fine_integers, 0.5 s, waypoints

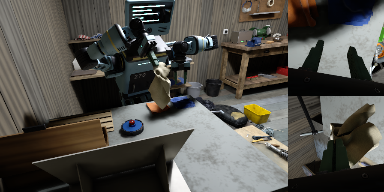R 585 -176 359, 67 7 -74, -74 -8 -67, 3. L 452 71 180, 14 -8 -99, 48 88 -1, 44. Base. Camera 1261 -553 558, -83 38 -42, 44 89 -7
58495,-17578,35946,-18709,16882,-6525,277,45202,7100,17987,7386,28872,-703,4403,0,0,0

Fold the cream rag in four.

58507,-17589,35892,-18699,16895,-6517,0,45177,7117,17970,7352,28854,-678,4403,0,1,1
